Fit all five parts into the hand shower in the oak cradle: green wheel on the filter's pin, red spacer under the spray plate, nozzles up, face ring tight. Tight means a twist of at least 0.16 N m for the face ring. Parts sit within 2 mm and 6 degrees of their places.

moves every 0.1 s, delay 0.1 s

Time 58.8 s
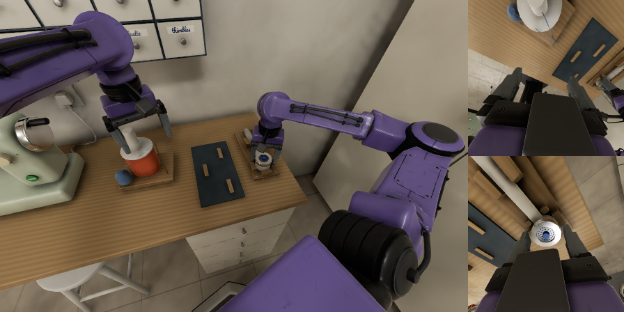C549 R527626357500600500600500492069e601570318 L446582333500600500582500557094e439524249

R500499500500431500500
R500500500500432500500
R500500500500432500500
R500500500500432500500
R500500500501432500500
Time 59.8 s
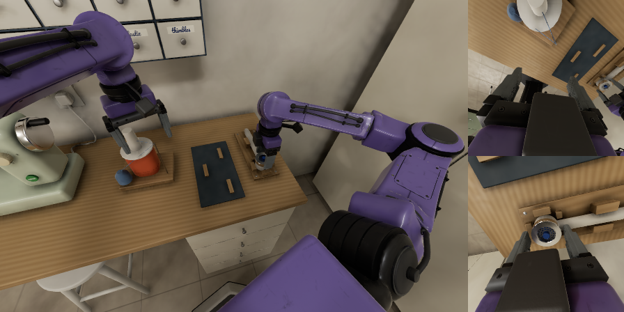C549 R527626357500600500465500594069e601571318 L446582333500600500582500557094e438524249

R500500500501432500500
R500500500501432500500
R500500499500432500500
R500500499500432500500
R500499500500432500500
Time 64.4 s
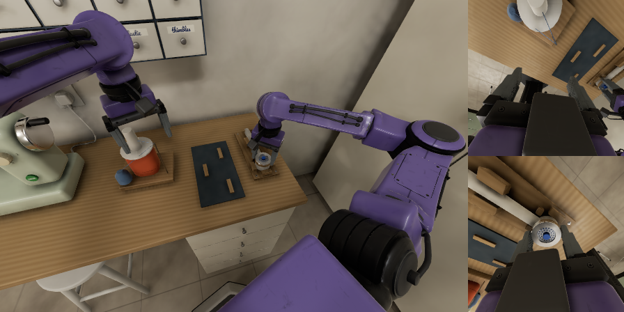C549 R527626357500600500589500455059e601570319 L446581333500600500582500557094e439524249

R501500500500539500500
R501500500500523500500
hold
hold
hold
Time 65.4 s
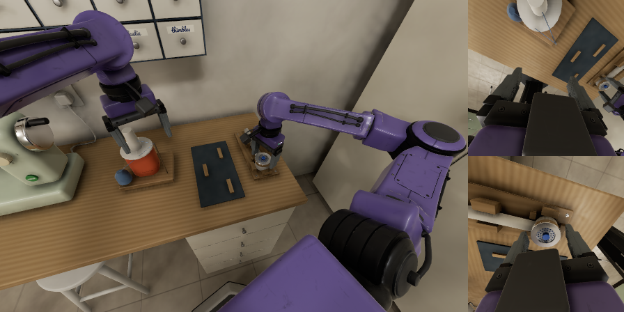C549 R527626357500600500566500425076e601570318 L446581333500600500582500557094e438524249

R500486500
R500473499500500500505
R501459495
R502452491500500500504
R504452486
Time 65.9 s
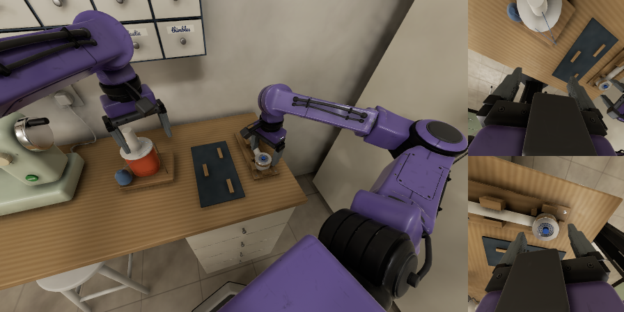C549 R527619357500600500566500425086e601569318 L446581333500600500582500557094e439524249

R504461485
R504471487
R502482491
hold
hold
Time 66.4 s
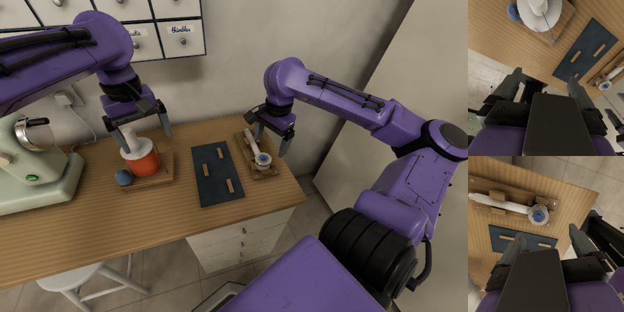C549 R528603352499600500566501425090e603568317 L446581333500600500582500557094e439524249

hold
hold
hold
hold
hold
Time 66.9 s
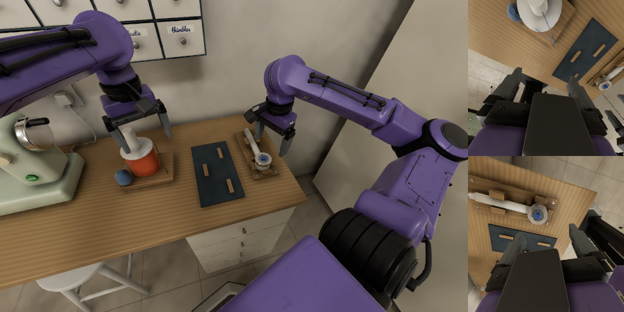C549 R528603351500600500566500425090e603568317 L446581333500600500582500557094e439524249

hold
hold
hold
hold
hold
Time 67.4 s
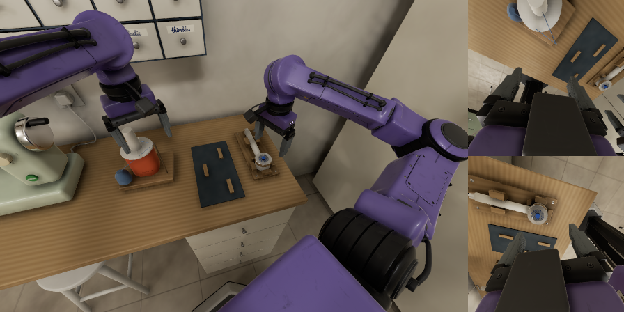C549 R528603351500600500566500425090e603568317 L446581333500600500582500557094e439524249

done
